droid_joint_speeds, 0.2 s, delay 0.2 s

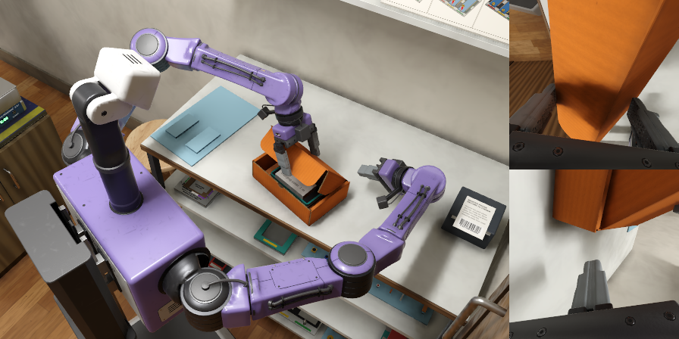R joints 91 32 79 46 3 -90 4, 656 -148 88, -2 85 -53, -39 48 78, 0. L joints 124 17 65 87 -25 -71 -12, 504 -49 154, 1 -37 -93, 100 4 0, 94. Torso joints 665. Base. Camera -122 -623 1131, 40 49 -77, 77 -63 0

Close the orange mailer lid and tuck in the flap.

[0.14, 0.13, -0.18, 0.76, -0.27, 0.68, 0.04, 0.97, -0.05, -0.02, -0.02, -0.03, -0.03, 0.03, -0.03, 0.00, 0.000, 0.000, 0.000, 0.00]
